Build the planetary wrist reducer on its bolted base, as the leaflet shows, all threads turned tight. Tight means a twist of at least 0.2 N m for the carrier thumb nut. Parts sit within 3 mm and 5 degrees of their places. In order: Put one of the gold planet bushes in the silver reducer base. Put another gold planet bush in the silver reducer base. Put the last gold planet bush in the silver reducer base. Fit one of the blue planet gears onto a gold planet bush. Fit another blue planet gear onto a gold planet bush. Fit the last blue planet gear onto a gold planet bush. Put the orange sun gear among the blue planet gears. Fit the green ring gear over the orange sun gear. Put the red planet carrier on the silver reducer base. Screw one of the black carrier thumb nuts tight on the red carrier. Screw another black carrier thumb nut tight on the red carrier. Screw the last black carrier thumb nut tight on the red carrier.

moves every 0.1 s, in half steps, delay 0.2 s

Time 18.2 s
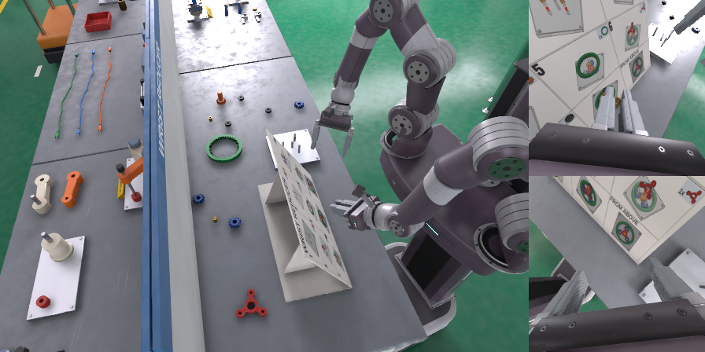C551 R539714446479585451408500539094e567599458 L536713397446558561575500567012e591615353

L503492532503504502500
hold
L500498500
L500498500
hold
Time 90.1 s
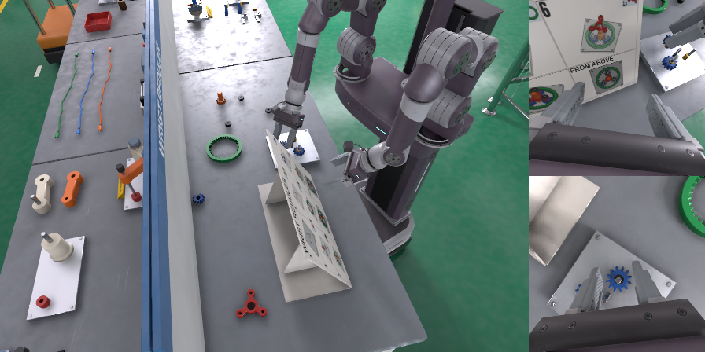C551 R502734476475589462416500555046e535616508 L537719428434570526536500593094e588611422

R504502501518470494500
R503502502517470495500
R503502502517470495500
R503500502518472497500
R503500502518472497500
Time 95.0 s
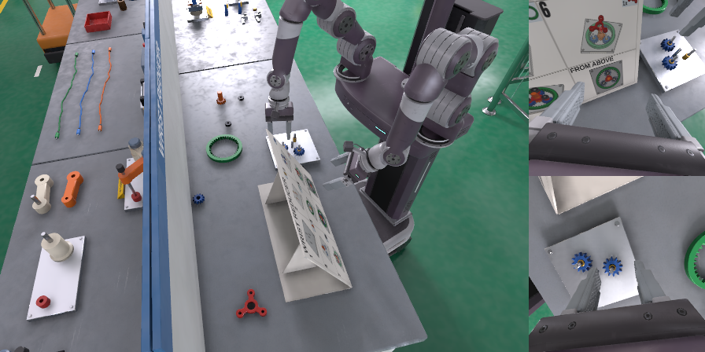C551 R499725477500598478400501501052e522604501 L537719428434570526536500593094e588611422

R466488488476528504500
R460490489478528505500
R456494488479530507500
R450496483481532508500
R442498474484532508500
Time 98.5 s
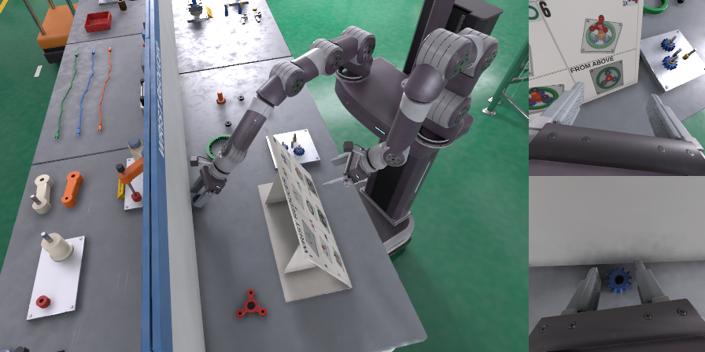C551 R426743425437574478467500594052e506659474 L537719428434570526536500593094e588611422

R503498502500500500460
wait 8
R502498504
hold
R503498502
hold
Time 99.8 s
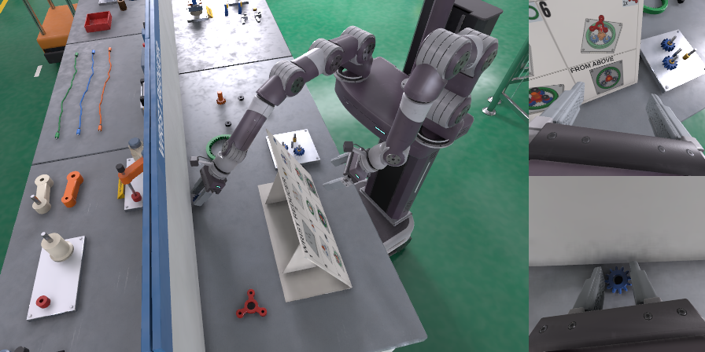C551 R426743425437574478467500594040e506659474 L537719428434570526536500593094e588611422

R503494502
R506478505
R510460510500496500500
R525446520502488497500
R544446535503480493500
R561450549503472493500
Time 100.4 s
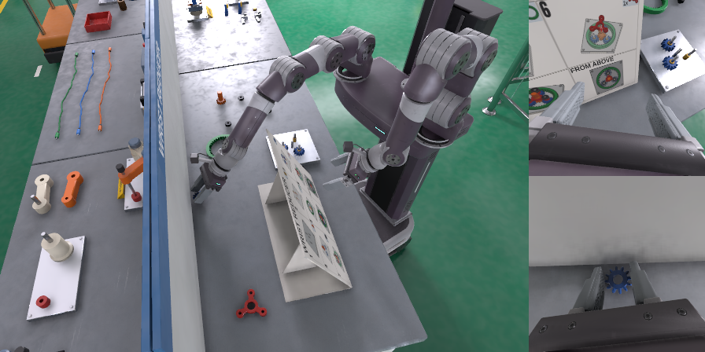C551 R427739426437574477466500594040e507654475 L537719428434570526536500593094e588611422

R571460559505470491500
R571472562503472493500
R564484561501478496500
R564490561501478498500
R569490568501476498500
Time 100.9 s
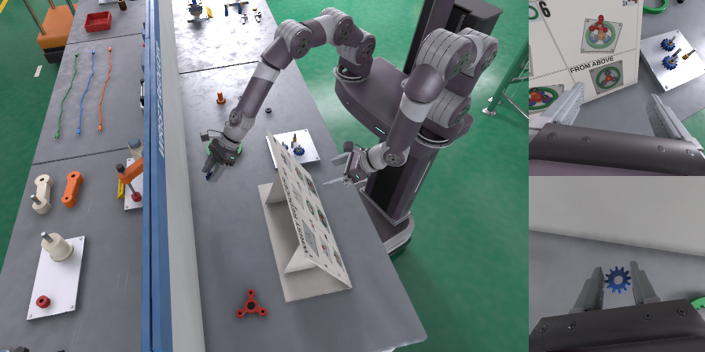C551 R441727438447578466446500584040e512633486 L537719428434570526536500593094e588611422

R574490574501474498500
R581490575500472500500
R583492572500468500500
R586494569497466500500e549480557
R588496566496466502500e541476551
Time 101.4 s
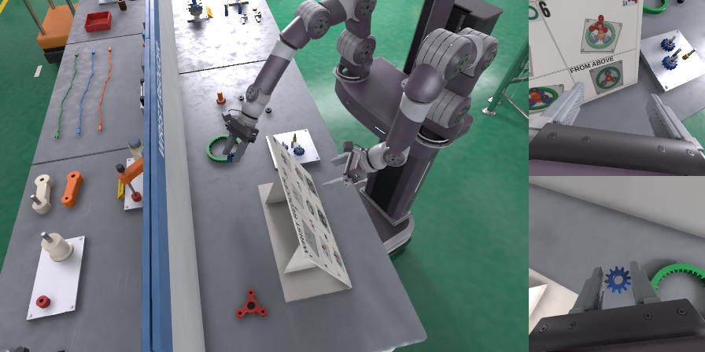C551 R459724456456578456428499570040e528629504 L537719428434570526536500593094e588611422

R589496561495466503500
R593498559495464503500
R596500556497464500500
R598502550498464499500
R596508543498466499500
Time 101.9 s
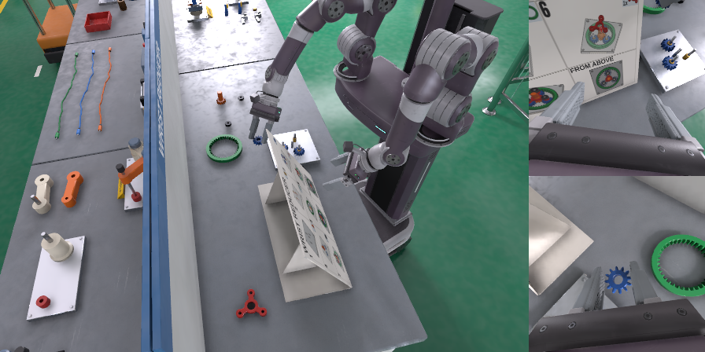C551 R482722473470575441411499545040e541624518 L537719428434570526536500593094e587611422

R591516537500468500500
R582518529501474498500
R569516522501478498500
R555514518501482498500
R537510512500488500500
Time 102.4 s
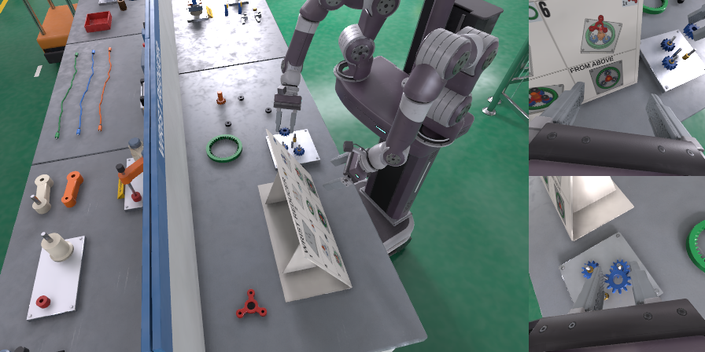C551 R507725484487574434402499518040e541618524 L537719428434570526536500593094e587611422

R519506505500494500500
hold
hold
R502498501
hold
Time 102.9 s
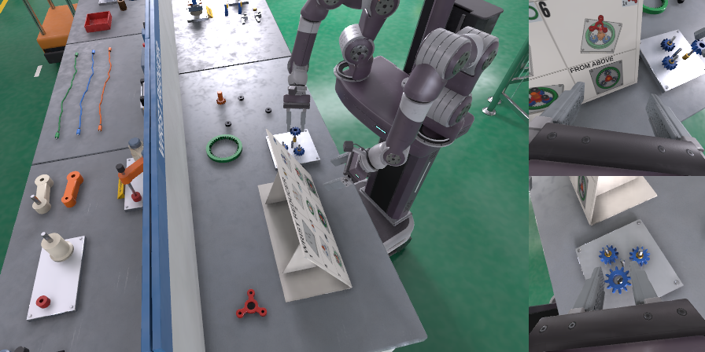C551 R515727486494574433400500509040e541619525 L537719428434570526536500593094e587611422

R500500500500498500500
R501504498500496500500e486502499
R500508497500496500500e480504499
R498510499e483506499
R499510502e484506500
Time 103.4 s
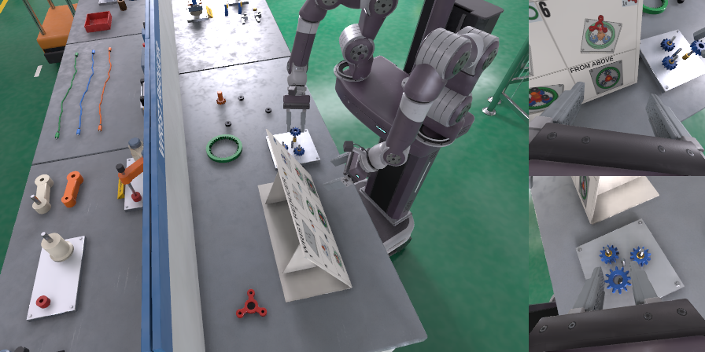C551 R515728486495574433400500507040e539619525 L537719428434570526536500593094e587611422

R502510501e486506502
R502510501e483506499 Le502500501
R502510501e487506500
R502508501e487506500
R503508500e484506500 Le502500501
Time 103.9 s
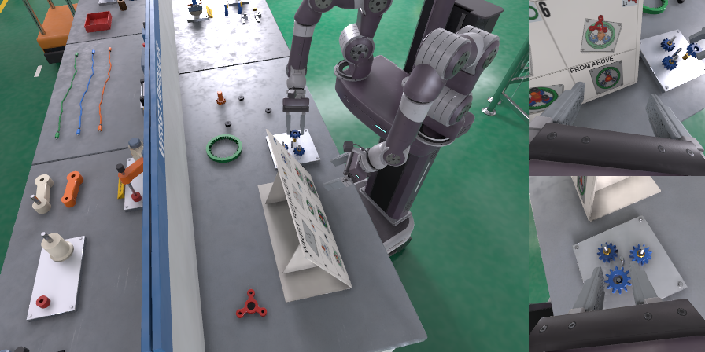C551 R515731486496574433400500506040e535621525 L537719428434570526536500593094e587611421

R500508500e486506499
R502510501e487508500
R502510501e490508500
R500510500e493508499
R502498501
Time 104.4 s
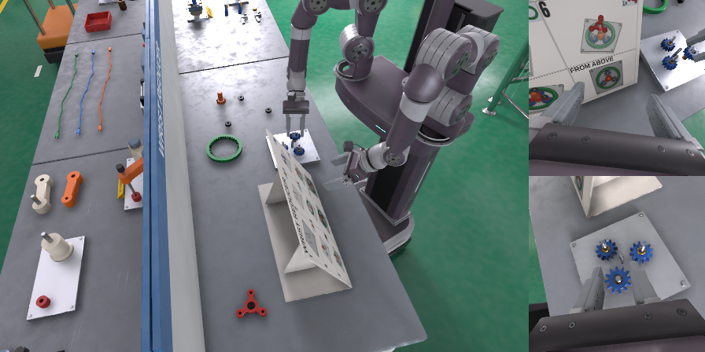C551 R515734486496574433400500506040e531622525 L537719428434570526536500593094e588611422

hold
hold
hold
hold
hold
